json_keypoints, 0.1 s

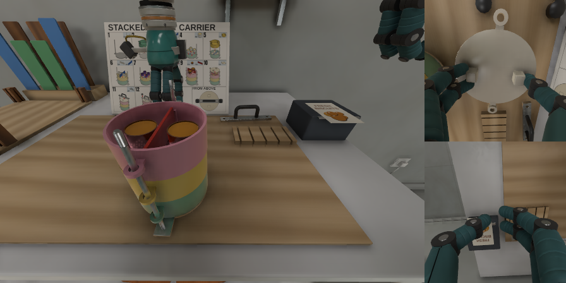R 404 -249 224, 1 0 -100, 3 100 0, 10, tips 0 -14 145, 12 13 146, -12 14 147. L 524 92 93, 0 -1 -100, 100 -9 0, 69, tips 0 46 145, 12 -44 147, -12 -37 146. Base. Head 0 37. Camera 195 0 234, 80 0 -60, 0 -100 0
{"right": {"points": [402.9, -248.9, 343.9, 403.3, -263.9, 223.9, 404.1, -233.6, 223.9], "thumb": [0.0, -14.2, 145.3], "index": [11.5, 12.9, 146.5], "middle": [-11.5, 13.5, 146.8]}, "left": {"points": [524.0, 93.0, 213.3, 568.8, 88.3, 93.4, 480.1, 96.5, 93.1], "thumb": [0.0, 45.9, 145.4], "index": [11.5, -43.6, 146.7], "middle": [-11.5, -36.9, 146.3]}, "base": [0.0, 0.0, 0.000], "head": [-0.001, 0.649]}

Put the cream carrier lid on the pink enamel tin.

{"right": {"points": [402.7, -248.6, 343.7, 403.1, -263.8, 223.7, 403.9, -233.4, 223.7], "thumb": [0.0, -13.8, 145.3], "index": [11.5, 13.4, 146.5], "middle": [-11.5, 13.1, 146.9]}, "left": {"points": [505.9, 107.1, 269.2, 541.7, 97.2, 149.2, 469.7, 115.6, 149.2], "thumb": [0.0, 32.1, 144.4], "index": [11.5, -29.8, 145.6], "middle": [-11.5, -32.0, 145.5]}, "base": [-0.2, 0.0, 0.000]}
